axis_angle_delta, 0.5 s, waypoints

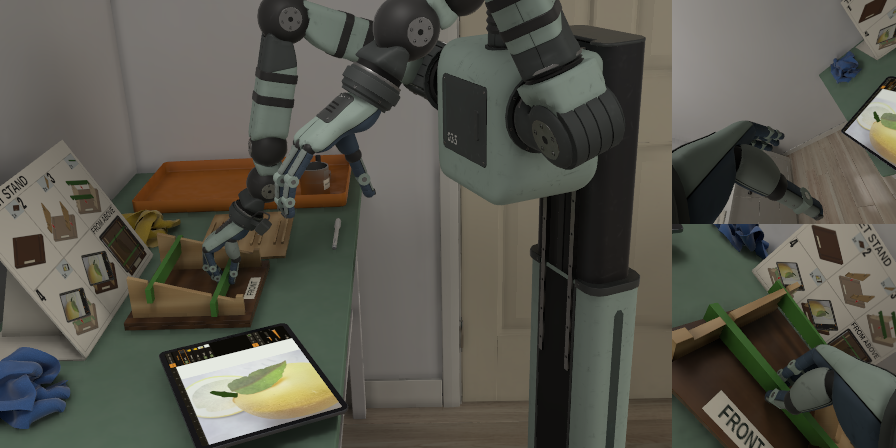R 492 -260 39, -1 3 -100, 93 -36 -2, 7, tips 12 27 105, 17 47 107, 3 47 105, -11 46 103. L 467 312 379, 0 0 -100, -100 0 0, 81, tips 13 10 103, 18 -89 104, 3 -89 105, -11 -90 102. Base. Camera 734 1133 688, -30 -88 -37, -94 34 -6

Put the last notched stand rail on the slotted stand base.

right position: 0.0 0.0 -0.2; rotation: 0.38 0.89 0.25 0.1; gripper: 1.6; thumb: 0.0 -0.6 0.0; index: 0.0 0.7 -0.1; middle: 0.0 0.6 0.0; ring: 0.0 0.7 0.0
left position: 0.1 0.0 0.0; rotation: 0.41 -0.91 -0.02 0.1
base: 0.0 0.0 0.0
